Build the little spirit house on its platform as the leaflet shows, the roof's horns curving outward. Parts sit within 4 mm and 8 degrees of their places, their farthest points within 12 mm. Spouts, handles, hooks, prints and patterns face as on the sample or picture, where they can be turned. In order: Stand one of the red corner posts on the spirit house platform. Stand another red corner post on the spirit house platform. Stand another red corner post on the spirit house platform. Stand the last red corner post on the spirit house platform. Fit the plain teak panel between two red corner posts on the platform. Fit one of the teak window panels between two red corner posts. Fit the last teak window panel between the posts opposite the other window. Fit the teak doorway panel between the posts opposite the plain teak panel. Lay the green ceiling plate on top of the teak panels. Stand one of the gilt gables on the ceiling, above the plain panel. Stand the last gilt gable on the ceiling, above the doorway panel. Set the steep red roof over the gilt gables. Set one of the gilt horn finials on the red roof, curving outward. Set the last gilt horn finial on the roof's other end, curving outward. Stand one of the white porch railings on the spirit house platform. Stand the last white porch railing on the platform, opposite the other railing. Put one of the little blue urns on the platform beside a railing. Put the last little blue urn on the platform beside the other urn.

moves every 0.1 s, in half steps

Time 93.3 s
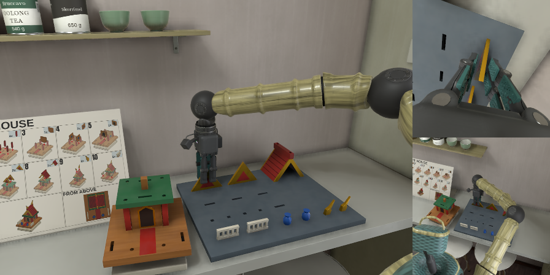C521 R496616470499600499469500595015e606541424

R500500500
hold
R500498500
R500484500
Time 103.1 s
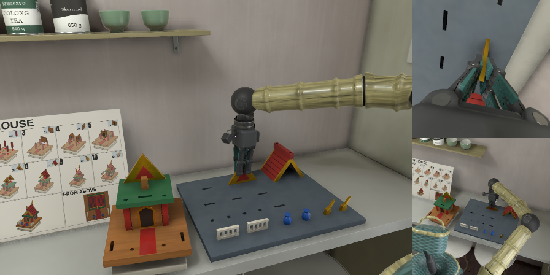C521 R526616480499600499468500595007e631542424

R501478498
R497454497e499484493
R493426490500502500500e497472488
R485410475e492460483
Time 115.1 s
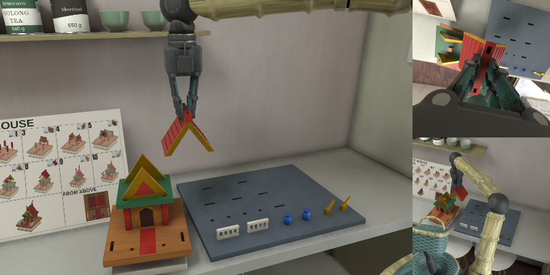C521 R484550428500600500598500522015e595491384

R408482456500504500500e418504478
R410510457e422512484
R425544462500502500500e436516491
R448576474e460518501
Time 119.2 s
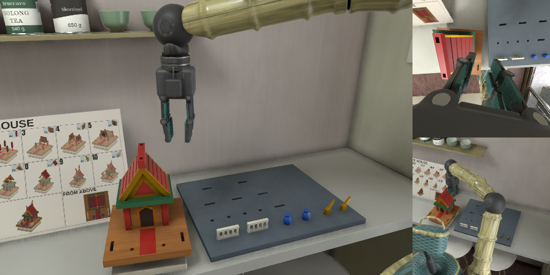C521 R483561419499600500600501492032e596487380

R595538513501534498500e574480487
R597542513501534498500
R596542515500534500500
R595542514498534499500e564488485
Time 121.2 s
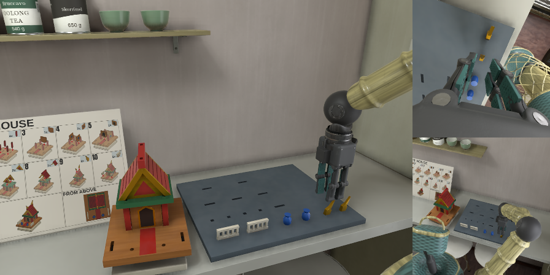C521 R581611434499600500530500405029e650482366

R502512501
hold
hold
R498500499
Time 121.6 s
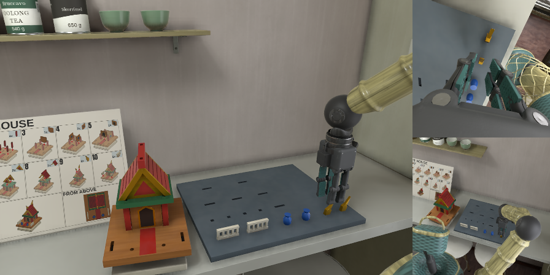C521 R582612434499600500530500405029e650482366

hold
hold
R500508500
R500520500
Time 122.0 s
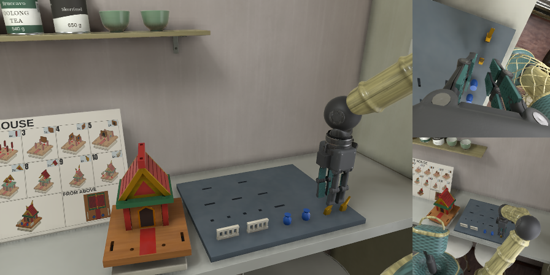C521 R581613434499600500530500405029e649482367

R498536499500498500500
R498546499e489514528
R500542500
R500530500
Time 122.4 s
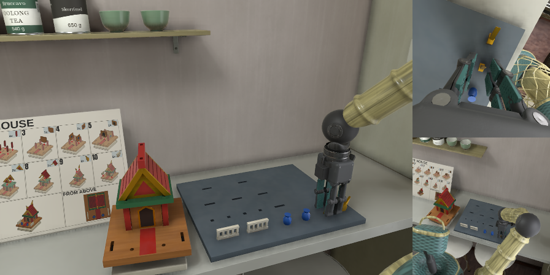C521 R582623434500600500531500405029e647484372

R499516497
R499508497
hold
hold
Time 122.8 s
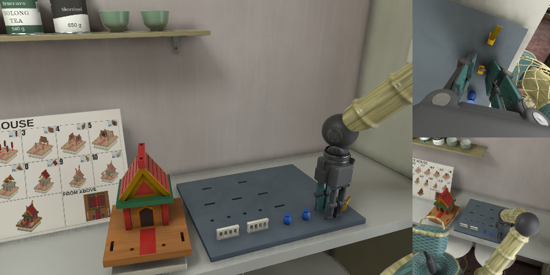C521 R581624434500600500531500405029e645485373

R497500501500500500471
R498498499
hold
R500500500
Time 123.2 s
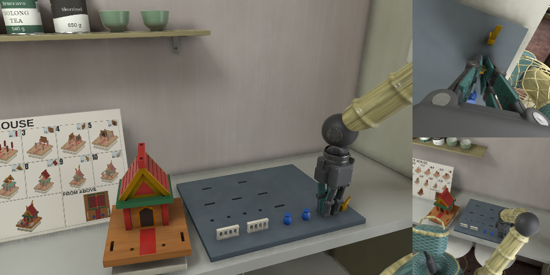C521 R581624434499600500531500405009e645485373

hold
hold
R500498500
R500486500
R498468499
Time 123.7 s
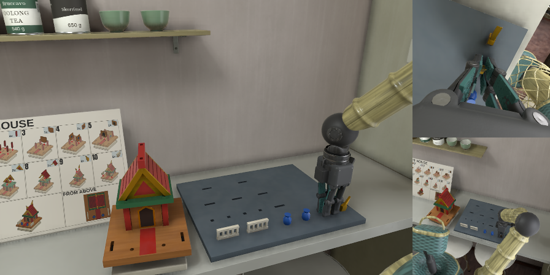C521 R581623434499600500531500405009e646485372

R488440497500498500500e520488472
R475422497500494500500e519486467
R451422497500484500500e503488479
R427430497500474500500e484494497
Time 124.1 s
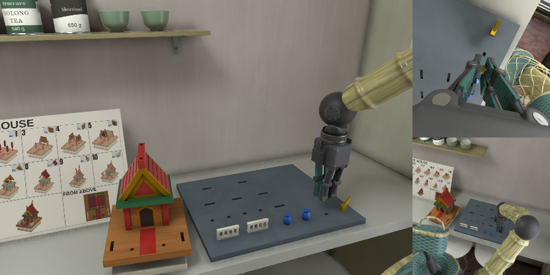C521 R576608433499600501536501407009e648482366

R409442496498468499500e471498511
R404452494498466499500e465502519
R402456493500466500500e461504522
R401458495501466503500e459506523
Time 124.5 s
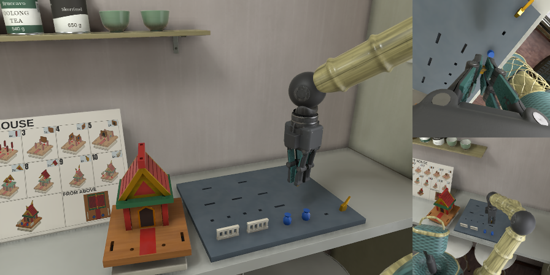C521 R555596432500600500559500419009e640481369

R400460494499466502500e455506526
R401460495499466502500e453508527
R401460495499466502500e449508525
R401458495499466502500e447510524
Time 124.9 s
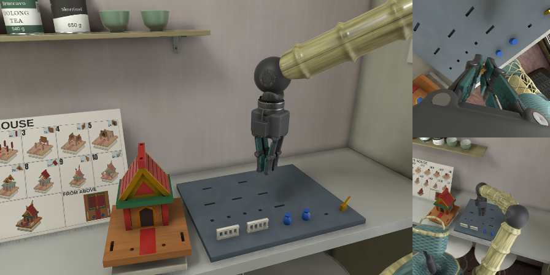C521 R536589431500600500575500434009e629483375

R402458493500466500500e445512525
R400458494502466501500e443514524
R401460495501466503500
R402460493499464502500
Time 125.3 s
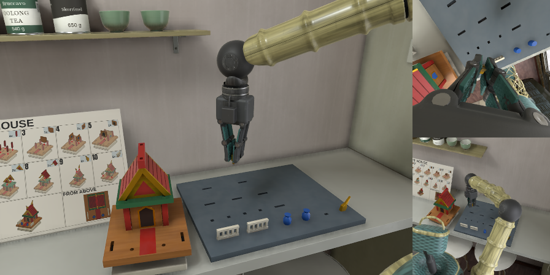C521 R512578430500600500591501459009e616486380

R402458493500464500500e432518520
R400460494500466500500e429520520
R401460495500466500500e428522518
R401460495502466501500e425524514
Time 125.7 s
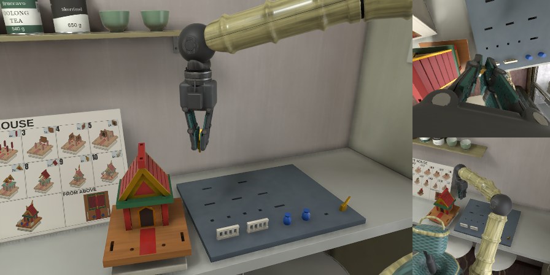C521 R490569428500600500599500485009e600490384

R401460495501466503500
R401460495499466502500
R400466494500470500500
R404476494502474501500e413534502
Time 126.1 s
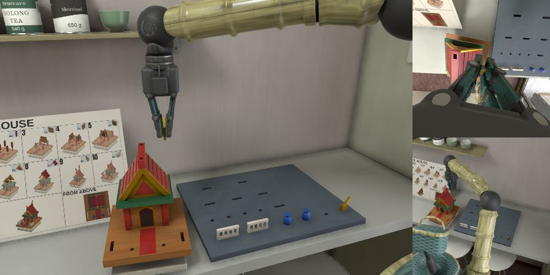C521 R468560427500600499599500510009e581496385

R426496495502482501500
R452512498
R478516501501498503500
R494510499
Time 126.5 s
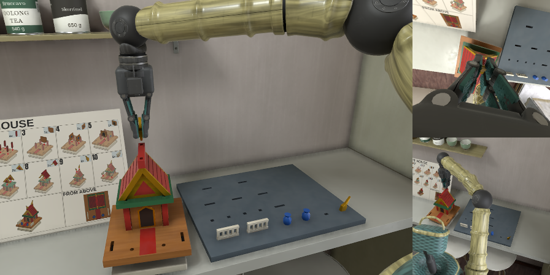C521 R456561426499600500598501519009e570501385

R500506500500500500500
hold
hold
hold
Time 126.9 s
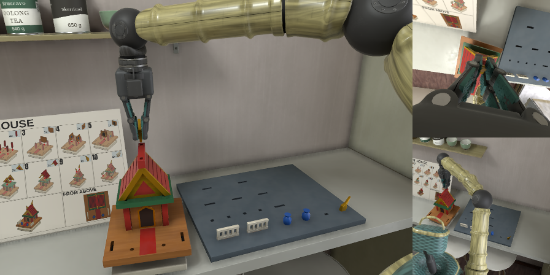C521 R456562426499600500598501519009e570501386

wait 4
R502500501
hold
hold
hold
R499502497
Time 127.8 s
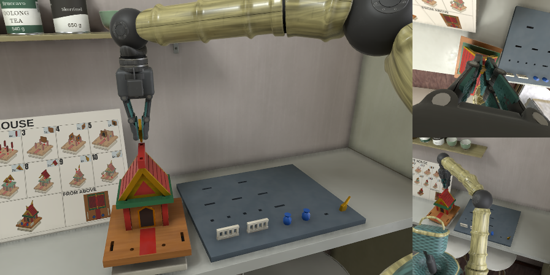C521 R457562426499600500598501519009e570501386

R499504497498500499500
R501508498
R501512498
R501514498
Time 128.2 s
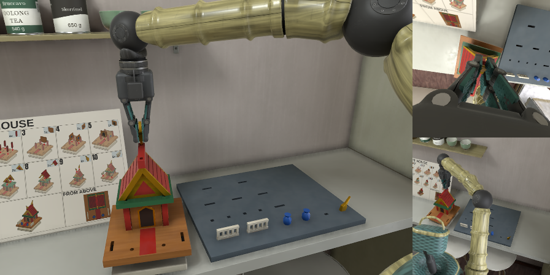C521 R457563426500600499598500519009e570501386

R500514500
R500516500
R500520500
R500522500
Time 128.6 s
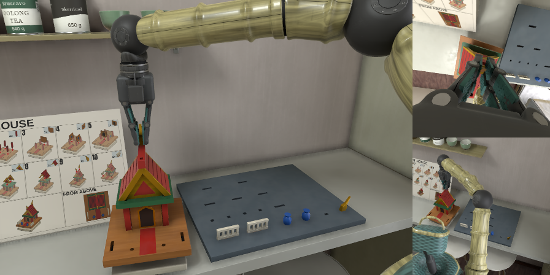C521 R457565426499600499598501519009e570501386

R498526499
R498522499498498499500
Re501510512
hold
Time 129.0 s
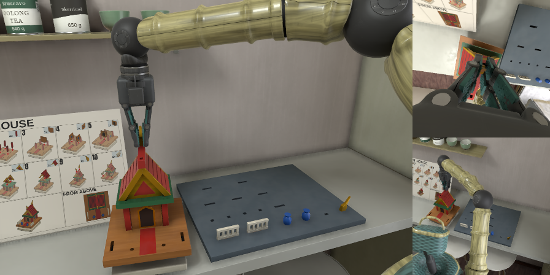C521 R457566426499600499598501519009e570502387

R500518500498500499500
R500516500
R500510500
R500502500
R500500500
